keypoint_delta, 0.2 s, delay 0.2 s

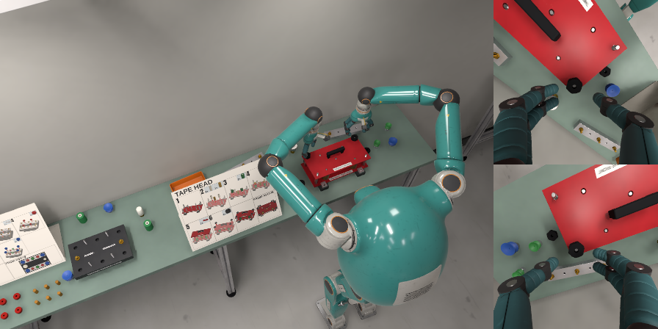R 438 1619 1241, 0 100 1, -100 0 -8, 51, tips 0 -34 145, 12 33 146, -12 34 146. L 211 1620 1144, -1 100 1, -41 0 -91, 51, tips 0 35 145, 12 -33 146, -12 -34 147. Base. Camera 2639, -3 83 55, 100 4 0

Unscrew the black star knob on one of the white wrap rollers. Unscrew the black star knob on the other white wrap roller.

R501540501490500497511500498t500506500i500494500m500494500 L501539502504500509495501489t500494500i500506500m500507500 B500500500
